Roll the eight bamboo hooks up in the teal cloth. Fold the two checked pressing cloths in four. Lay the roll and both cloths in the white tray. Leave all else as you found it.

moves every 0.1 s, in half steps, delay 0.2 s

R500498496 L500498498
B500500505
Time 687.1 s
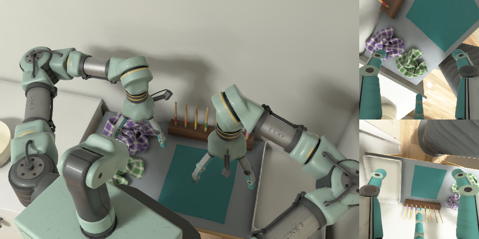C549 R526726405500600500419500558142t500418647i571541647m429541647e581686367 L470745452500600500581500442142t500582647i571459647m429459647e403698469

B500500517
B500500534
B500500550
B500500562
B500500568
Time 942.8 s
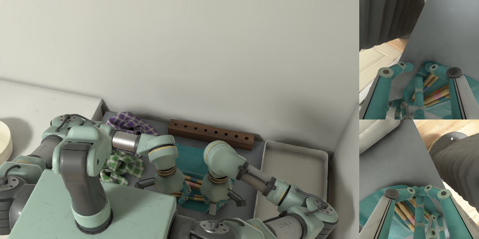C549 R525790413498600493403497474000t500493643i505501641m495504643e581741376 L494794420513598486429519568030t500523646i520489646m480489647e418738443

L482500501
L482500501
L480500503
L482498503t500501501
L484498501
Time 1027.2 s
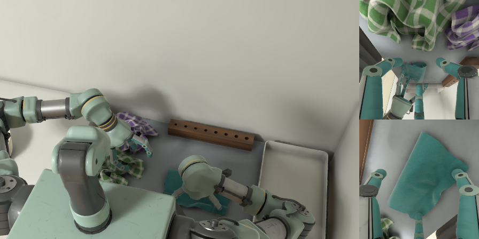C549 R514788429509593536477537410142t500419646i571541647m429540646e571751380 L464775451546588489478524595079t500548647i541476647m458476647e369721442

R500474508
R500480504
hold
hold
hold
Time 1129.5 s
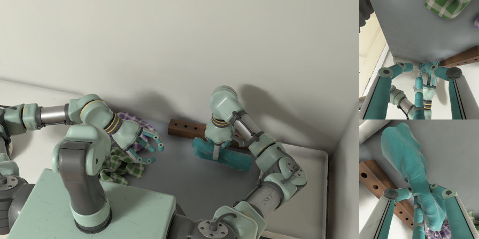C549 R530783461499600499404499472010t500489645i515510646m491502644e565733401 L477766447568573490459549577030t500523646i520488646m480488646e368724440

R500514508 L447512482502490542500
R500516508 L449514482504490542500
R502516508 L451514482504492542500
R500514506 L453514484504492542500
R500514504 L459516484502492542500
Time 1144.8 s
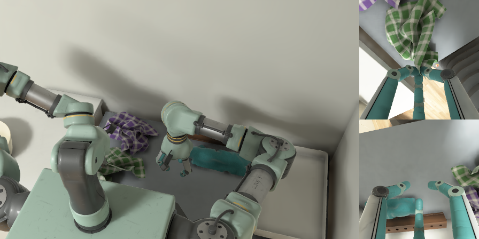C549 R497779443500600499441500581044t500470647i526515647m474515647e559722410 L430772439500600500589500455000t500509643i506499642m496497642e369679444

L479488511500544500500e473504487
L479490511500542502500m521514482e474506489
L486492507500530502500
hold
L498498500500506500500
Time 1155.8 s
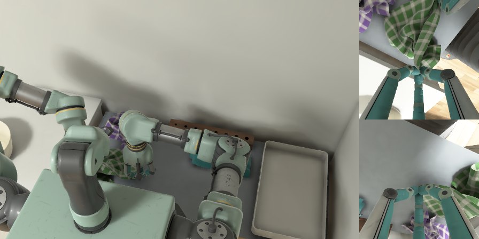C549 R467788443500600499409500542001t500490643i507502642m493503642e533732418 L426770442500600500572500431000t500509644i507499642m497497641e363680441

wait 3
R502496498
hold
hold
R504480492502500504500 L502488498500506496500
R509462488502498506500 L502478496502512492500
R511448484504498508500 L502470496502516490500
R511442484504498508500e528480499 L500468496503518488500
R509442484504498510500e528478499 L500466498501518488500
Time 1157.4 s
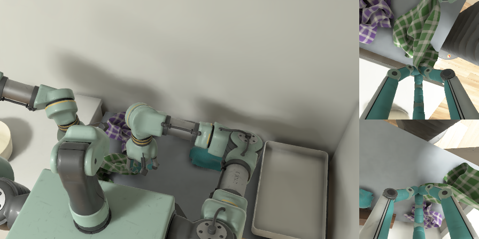C549 R469774440491600502408491539001t500490643i507502642m493503642e542724418 L426762442511599500560493420000t500510644i507500642m497497641e354677435

R509446484504496508500 L502464496503518488500
R509446486502498510500 L500464496501518488500
R509448486502498510500e524482495 L500462498501518488500
R509446488502498510500e518480497 L500462498501518488500
R509448488502498508500e518480497 L502462498500516490500
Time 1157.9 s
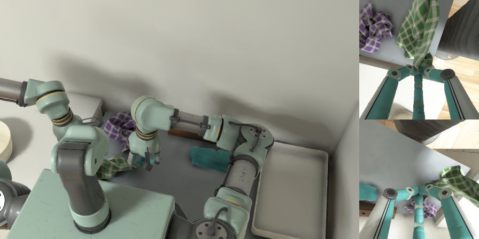C549 R471763437485599504409484537001t500490643i507502642m493503642e547718418 L426755442520598499548489413000t500510644i507500642m497497641e348676430

R509448488502498508500 L502462498500514490500
R509448486502498508500 L502462496500512492500
R509448488504498506500 L502460498500512492500
R507448486504498506500 L502460498500510492500
R507450488504498506500 L502460498500510492500
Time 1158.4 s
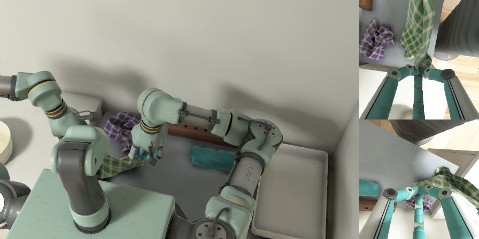C549 R472752435479598505409478536001t500490643i507502642m493503642e551712417 L426748442527596497538487408000t500510644i507500642m497497641e344674426

R507450488502498508500 L500460498502510492500
R509450488502498508500 L502458496502512492500
R509450488502498508500e514480495 L502458496500512494500
R509450488502498508500e514484495 L502458496500512494500
R506450490502498508500 L502456498500512492500
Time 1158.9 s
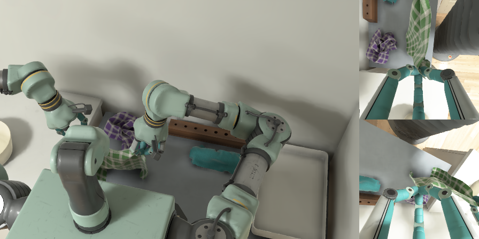C549 R473743433474596506410473534001t500490643i507502642m493503642e555706416 L427740442532595496530486406000t500510644i507500642m498496641e342673423

R506452490502498506500t500519488 L502456498500512492500
R507452488504498506500 L502456498500512492500e494488490
R507452488504498506500 L502456496502512492500
R507452488504498508500 L502456496500512492500
R506452490502498508500 L502454496500510492500i475510481
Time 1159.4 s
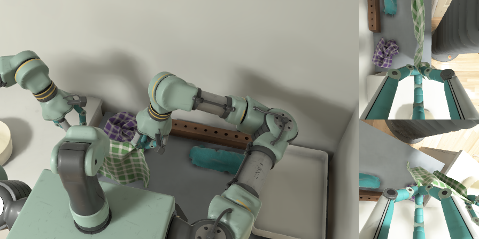C549 R474733432469595508411468532000t500491643i507502642m493503642e557701415 L427732442536593493521484403000t500510644i507500642m498496641e340672420

R506452490502498508500 L502454498500510492500
R506456492502498506500 L502456498502510494500
R504468494502498504500 L502468498500508496500
hold
R502492496
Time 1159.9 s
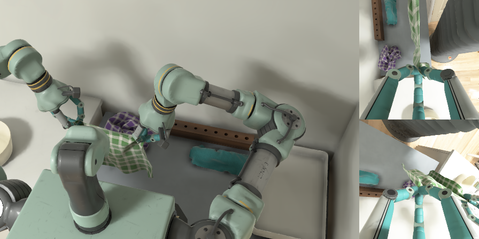C549 R475724430464593509412463531000t500491643i507502642m493503642e560695414 L427723442541591491513484402000t500510644i507500642m498496641e339670418

hold
hold
hold
hold
hold
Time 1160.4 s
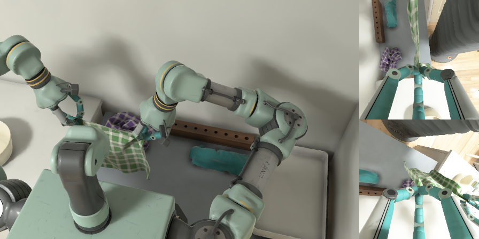C549 R475722430464593509412463530000t500491643i507502642m493503642e560695414 L427722442541591490511484402000t500510644i507500642m498496641e339670418

L502498496
hold
hold
hold
hold
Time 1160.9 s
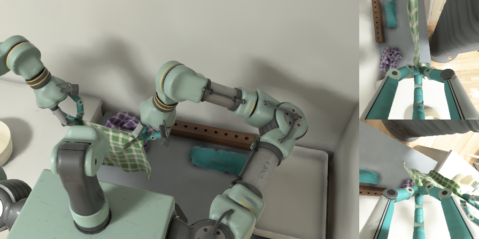C549 R475722430464593509412463530000t500491643i507502642m493503642e560695414 L427722442541591490511484402000t500510644i507500642m498496641e339670418

hold
hold
hold
hold
hold
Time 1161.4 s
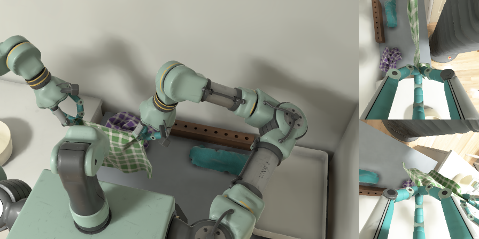C549 R475722430464593509412463530000t500491643i507502642m493503642e560695414 L427722442541591490511484402000t500510644i507500642m498496641e339670418

hold
hold
hold
hold
hold
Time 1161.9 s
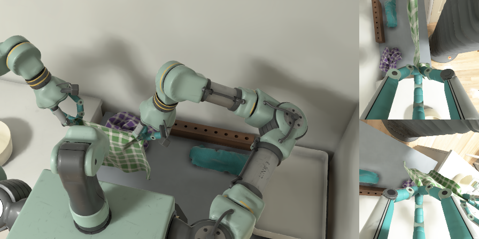C549 R475722430464593509412463530000t500491643i507502642m493503642e560695414 L427722442541591490511484402000t500510644i507500642m498496641e339670418

R501504484 L501506484502500500500
R501512470e504516500 L497514470
R500520460 L496520462502502502500
R500522458500500498500 L494522460
R502522462 L496524464
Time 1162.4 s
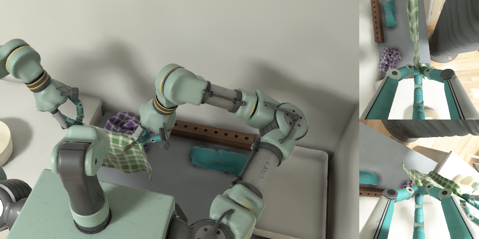C549 R475724427464593509412463530000t500491643i507502642m493503642e560696414 L427724439541591490511485402000t500510644i507500642m498496641e338672417

R503524468 L495526468
R503524472 L497526474500500502500
R503526476 L497524476e500504500
R501524478498500498500 L499524480502502502500
R501524482 L499524484502502502500
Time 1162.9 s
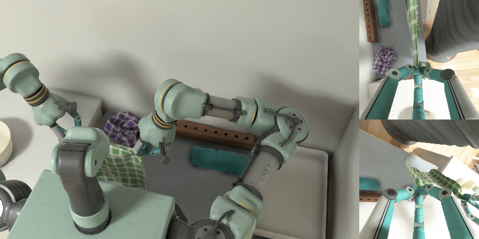C549 R475730420465593509412464530000t500491643i507502642m493503642e561699413 L426730432539591490511485402000t500510644i507500642m498496641e336674416

R501524486 L499526488
R502526490500500498500 L500526492
R502526496e500530498 L502526496500502502500
R504528500500500498500e498534498 L502528500502502502500
R504528506e496536498 L504528504
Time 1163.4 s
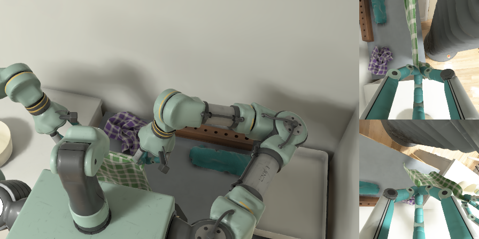C549 R475736419466594508411465531000t500491643i507502642m493504642e561703413 L425736431538592490510486402000t500510644i507500642m498496641e336676416

R506528510e496536496 L506528510502500502500
R505528516500500498500 L505526514
R505528518 L507526520502500502500
R507528522 L507528522502502502500
R507528522500500498500 L509528522
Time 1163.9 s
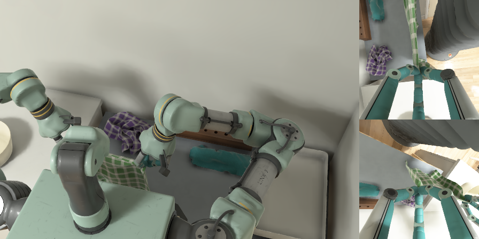C549 R476742422467594508411466531000t500491643i507502642m493504642e561709412 L426742434537592491510487401000t500510644i507500642m498496641e337677419

R509528524 L509528524502502502500
R509528526 L509528524
R509528526 L509528526
R509528528500500498500 L509526528502500502500
R511528533 L509526532
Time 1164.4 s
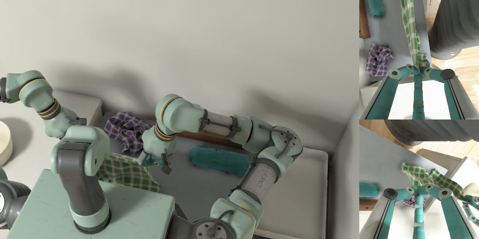C549 R477748427468594507411467531000t500491643i507502642m493504642e561715411 L427748439536593491509487401000t500510644i507500642m498496641e341679423

R510526537 L510526537502502502500
R512526541e492534494 L512526541e531500529
R512526541502500498500e490534496 L512526543502502502500e533500532
R512526541 L512524543
R512524541500500498500 L512524541502500502500
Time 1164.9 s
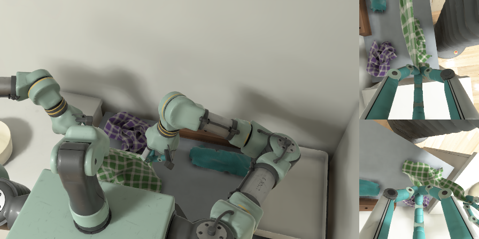C549 R479754436469595507410469531000t500491643i507502642m493504642e560721410 L429755448534593492508488401000t500510644i507500642m498496641e345679428

R512522543 L512522541502500502500
R510522541500500498500 L512520539
R510520537 L510518537502502502500
R510518535 L510518535
R511516533 L511516533502502502500
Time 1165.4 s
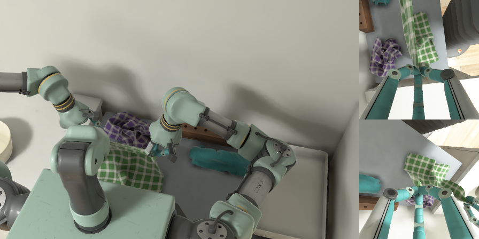C549 R481759444470595507410470531000t500491643i507502642m493504642e558725410 L431759456533594492508489401000t500510644i507500642m498496641e351681433

R509516530500500498500 L511516533
R509516530 L511516531502500502500
R509516530e484516503 L509514530502500502500
R509514530e482518503 L509514528
R509514528500502498500e482518503 L509514528
